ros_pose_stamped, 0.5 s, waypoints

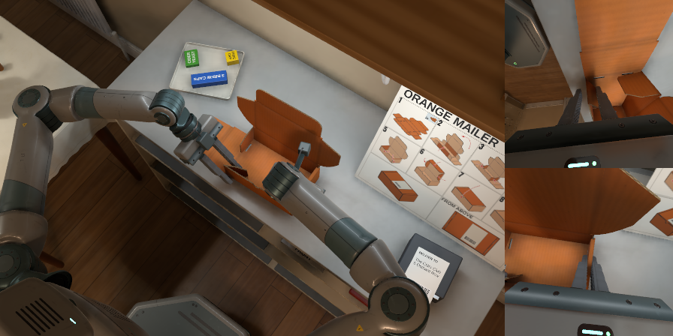R 652 -100 34, 37 0 -93, 3 -100 1, 8. L 570 88 33, 2 -62 -79, 100 3 0, 34. Base. Camera 263 -349 1263, 26 30 -92, 60 -80 -9
right_pose: {position: {x: 0.6515, y: -0.0999, z: 0.0342}, orientation: {x: 0.982, y: 0.014, z: 0.190, w: 0.002}}
right_gripper: {position: 0.0085}
left_pose: {position: {x: 0.5695, y: 0.0875, z: 0.0327}, orientation: {x: 0.657, y: 0.680, z: -0.227, w: 0.235}}
left_gripper: {position: 0.0344}
base: {forward: 0.0000, left: 0.0000, turn_left: 0.000}

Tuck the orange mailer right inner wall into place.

right_pose: {position: {x: 0.6515, y: -0.1001, z: 0.0337}, orientation: {x: 0.981, y: 0.016, z: 0.191, w: 0.006}}
right_gripper: {position: 0.0058}
left_pose: {position: {x: 0.5676, y: 0.0804, z: 0.0983}, orientation: {x: 0.578, y: 0.720, z: -0.233, w: 0.304}}
left_gripper: {position: 0.0343}
base: {forward: -0.0001, left: 0.0000, turn_left: 0.000}
